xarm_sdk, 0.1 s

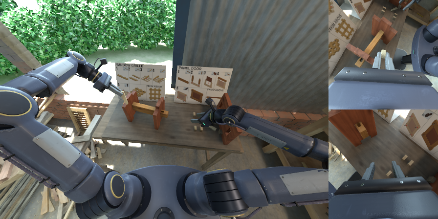R 413 -200 176, 49 42 -77, 67 -74 2, 49. L 497 228 308, -5 -65 -76, -97 -15 19, 11. Base. Camera 48 -2 718, 62 -1 -78, -2 -100 0
right.set_servo_cartesian([413.2, -200.0, 176.4, 178.4, -39.9, 43.4])
right.set_gripper_position(378)
left.set_servo_cartesian([497.4, 227.8, 308.2, 166.3, -38.4, -72.7])
left.set_gripper_position(85)
base.move(0.0, 0.0, 0.0)

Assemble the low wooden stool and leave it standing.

right.set_servo_cartesian([427.9, -245.9, 141.7, 175.9, -31.5, 47.3])
left.set_servo_cartesian([520.1, 273.3, 299.1, 171.9, -38.0, -85.1])
left.set_gripper_position(1)
